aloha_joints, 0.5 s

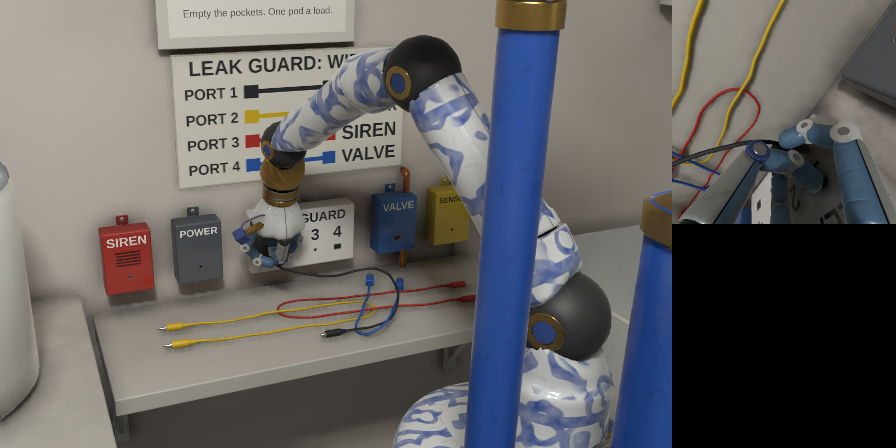R joints -36 33 -11 91 0 41 22, 573 242 63, 28 2 -96, 96 9 28, 13, tips 0 27 100, 8 -1 126, -8 -1 126. Torso joints 469. Camera -657 499 613, 90 -27 -35, -28 -96 1
[-0.630, 0.576, -0.195, 1.589, -0.004, 0.723, 0.388, 0.09, 0.000, 0.027, 0.100, 0.008, -0.001, 0.126, -0.008, -0.001, 0.126, 0.469]

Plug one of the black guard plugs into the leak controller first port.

[-0.634, 0.569, -0.195, 1.596, -0.005, 0.727, 0.392, 0.03, 0.000, 0.017, 0.115, 0.009, 0.005, 0.134, -0.009, 0.005, 0.134, 0.470]
